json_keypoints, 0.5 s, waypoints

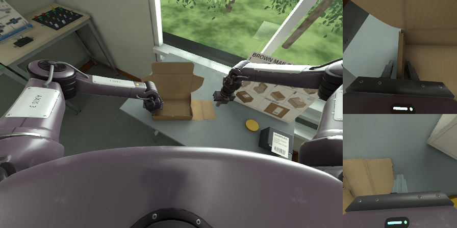R 513 -307 35, 1 0 -100, 0 -100 0, 0. L 504 118 28, 46 14 -88, -2 -99 -17, 36. Base. Head 0 63. Camera 117 -1 680, 45 0 -89, 0 -100 0
{"right": {"points": [512.4, -307.6, 154.7, 513.0, -297.3, 34.8, 513.1, -317.3, 34.7]}, "left": {"points": [449.3, 100.7, 133.3, 503.7, 90.2, 23.3, 504.9, 145.0, 32.7]}, "base": [0.0, 0.0, 0.000], "head": [0.000, 1.101]}

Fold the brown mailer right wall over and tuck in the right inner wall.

{"right": {"points": [514.3, -306.8, 153.3, 515.0, -296.4, 33.4, 515.0, -316.7, 33.3]}, "left": {"points": [447.1, 98.0, 124.9, 505.2, 89.0, 16.6, 505.3, 143.8, 26.4]}, "base": [0.0, 0.1, 0.000], "head": [0.002, 1.099]}
